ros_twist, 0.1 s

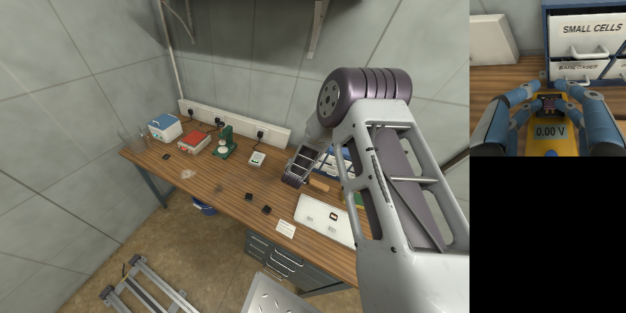R 896 217 336, 85 0 -53, -1 -100 -1, 21, tips 18 -19 147, 18 18 147, -18 18 147, -18 -17 146. Base. Camera 239 230 965, 61 35 -71, 50 -87 0

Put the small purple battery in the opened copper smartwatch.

twist: {linear: {x: 0.000, y: 0.000, z: 0.000}, angular: {x: 0.00, y: 0.00, z: 0.00}}
gripper: {position: 0.011}
thumb: {thumb_x: 0.000, thumb_y: 0.017, thumb_z: 0.000}
index: {index_x: 0.000, index_y: -0.015, index_z: 0.000}
middle: {middle_x: 0.000, middle_y: -0.015, middle_z: 0.000}
ring: {ring_x: 0.000, ring_y: 0.015, ring_z: 0.000}
cmd_vel: {linear: {x: 0.000, y: 0.000}, angular: {z: 0.00}}
